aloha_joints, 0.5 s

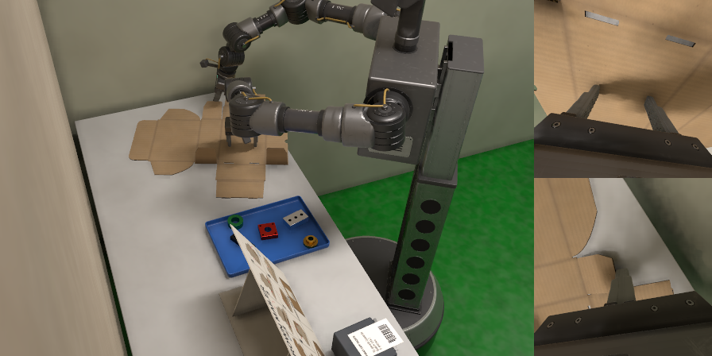R joints 88 24 -114 65 -53 -3 -58, 696 -264 33, 31 2 -95, 20 -98 5, 0. L joints 82 -1 -104 74 -59 -3 87, 539 -59 17, 6 -26 -96, 97 23 0, 79. Torso joints 711. Base. Camera 86 1541 1370, 16 -72 -68, -97 -23 1
[1.428, -0.013, -1.812, 1.285, -1.033, -0.058, 1.517, 0.72, 1.538, 0.412, -1.998, 1.136, -0.918, -0.054, -1.010, 0.00, 0.711, 0.000, 0.000, 0.000]

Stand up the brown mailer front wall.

[1.417, -0.025, -1.824, 1.256, -1.029, -0.046, 1.497, 0.72, 1.597, 0.358, -1.942, 1.233, -1.018, -0.083, -0.885, 0.00, 0.710, 0.000, 0.000, 0.000]
